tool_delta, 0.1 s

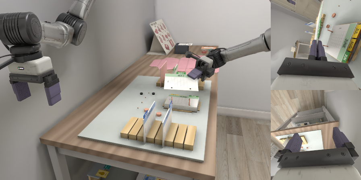R -269 219 492, 0 100 0, -94 0 34, 94. L 226 315 830, -76 26 -59, 2 93 37, 3. Base. Camera 1224, -2 40 92, 100 6 0

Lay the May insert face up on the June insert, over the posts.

R500500500 L488520500500507513497 B500500500
